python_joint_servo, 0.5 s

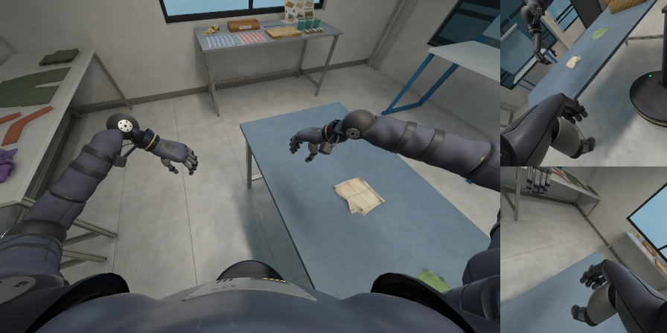R joints 77 60 -88 112 73 -48 12, 516 -186 244, 0 0 -100, 72 69 0, 44, tips 15 17 124, 21 76 126, 4 76 125, -12 77 121, -28 79 109. L joints 31 48 -26 100 89 -88 -60, 464 244 212, 0 0 -100, 1 100 0, 39, tips 15 -20 125, 21 -74 126, 4 -74 125, -12 -74 122, -28 -76 109. Torso joints 835. Base. Head 0 54. Camera 123 1 716, 58 0 -81, 0 -100 0
right.servo_j([1.347, 1.049, -1.537, 1.959, 1.277, -0.830, 0.211])
right.gripper.move(0.044)
right.move_thumb(0.015, 0.017, 0.124)
right.move_index(0.021, 0.076, 0.126)
right.move_middle(0.004, 0.076, 0.125)
right.move_ring(-0.012, 0.077, 0.121)
right.move_little(-0.028, 0.079, 0.109)
left.servo_j([0.545, 0.844, -0.458, 1.751, 1.561, -1.544, -1.042])
left.gripper.move(0.039)
left.move_thumb(0.015, -0.020, 0.125)
left.move_index(0.021, -0.074, 0.126)
left.move_middle(0.004, -0.074, 0.125)
left.move_ring(-0.012, -0.074, 0.122)
left.move_little(-0.028, -0.076, 0.109)
torso.move(0.835)
base.move(0.000, 0.000, 0.000)
head.move(0.000, 0.948)

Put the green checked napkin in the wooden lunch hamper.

right.servo_j([1.345, 1.054, -1.537, 1.961, 1.278, -0.828, 0.209])
right.move_index(0.021, 0.077, 0.126)
right.move_middle(0.004, 0.077, 0.125)
left.servo_j([0.549, 0.839, -0.462, 1.751, 1.558, -1.545, -1.038])
left.move_thumb(0.015, -0.020, 0.124)
left.move_ring(-0.013, -0.075, 0.122)
left.move_little(-0.027, -0.076, 0.109)
base.move(0.036, -0.005, -0.299)
head.move(-0.002, 0.948)
